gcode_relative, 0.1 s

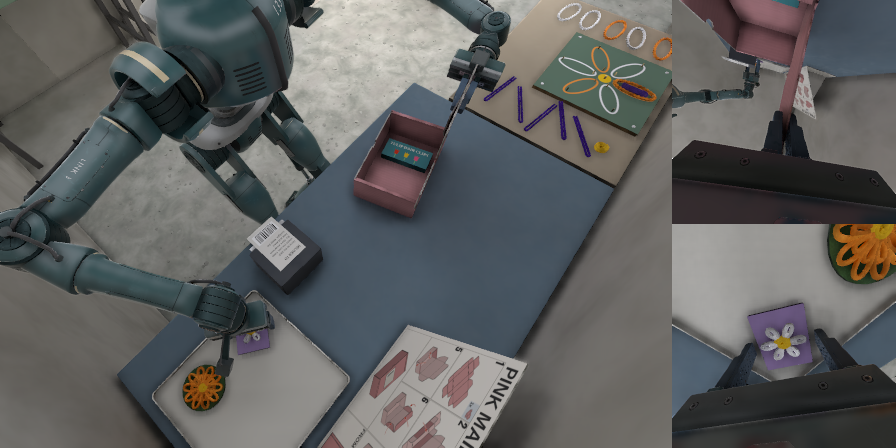R 368 -452 20, -1 0 -100, -69 -73 0, 82. L 501 188 191, 10 -96 -26, 99 11 -3, 6. Base. Camera 614 -436 782, -27 35 -90, 83 56 -4

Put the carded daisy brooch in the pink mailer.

T2 G91 G1 X0.0 Y0.0 Z0.0 A0.0 B0.0 C0.0 S5.6
